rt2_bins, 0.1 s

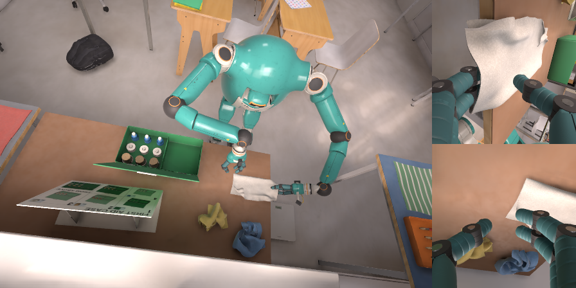R 506 -78 128, 24 8 -97, -33 94 -1, 28, tips 0 -23 145, 12 22 146, -12 22 147. L 535 191 26, -1 -81 -58, 0 -58 81, 24, tips 0 20 146, 12 -20 147, -12 -21 147. Base. Camera 840 -290 1028, -45 12 -89, -11 98 18

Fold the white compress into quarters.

0 128 128 128 128 128 128 198 128 128 128 128 128 128 128 128 128 128 129 127 128 128 128 227 128 127 128 128 130 128 128 129 128 128 128 128
